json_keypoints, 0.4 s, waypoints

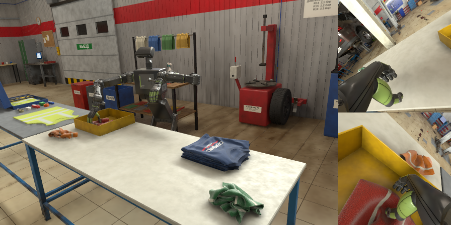R 571 -282 43, -21 6 -98, 93 -31 -22, 57, tips 15 11 124, 21 83 126, 4 82 125, -13 82 121, -27 84 109. L 449 237 239, 17 0 -99, -99 1 -17, 44, tips 15 -17 124, 21 -77 125, 4 -77 125, -13 -77 122, -28 -80 109. Base. Camera 2215 1147 729, -88 -39 -29, -39 92 -6
{"right": {"points": [596.5, -290.0, 160.1, 535.7, -270.4, 51.4, 606.9, -294.0, 34.5], "thumb": [15.0, 10.7, 124.3], "index": [20.9, 83.1, 125.7], "middle": [4.3, 82.3, 125.4], "ring": [-12.6, 81.5, 121.5], "little": [-27.4, 83.8, 109.3]}, "left": {"points": [428.7, 237.0, 357.4, 416.7, 237.3, 233.7, 480.3, 236.9, 244.4], "thumb": [15.0, -17.2, 124.2], "index": [21.0, -76.6, 125.1], "middle": [4.0, -76.6, 124.9], "ring": [-12.7, -77.5, 121.9], "little": [-27.5, -79.7, 109.0]}, "base": [0.0, 0.0, 0.000]}

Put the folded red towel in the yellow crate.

{"right": {"points": [502.9, -315.7, 292.7, 465.4, -303.5, 173.3, 536.7, -327.2, 172.1], "thumb": [14.9, 11.7, 124.3], "index": [21.0, 81.4, 125.0], "middle": [4.2, 81.8, 125.6], "ring": [-12.6, 82.1, 121.3], "little": [-27.4, 84.1, 109.2]}, "left": {"points": [428.6, 237.2, 357.4, 416.5, 237.3, 233.7, 480.4, 236.9, 244.4], "thumb": [15.2, -16.7, 123.7], "index": [21.0, -76.7, 125.0], "middle": [4.0, -75.9, 125.1], "ring": [-12.7, -76.9, 121.8], "little": [-27.5, -78.9, 109.0]}}
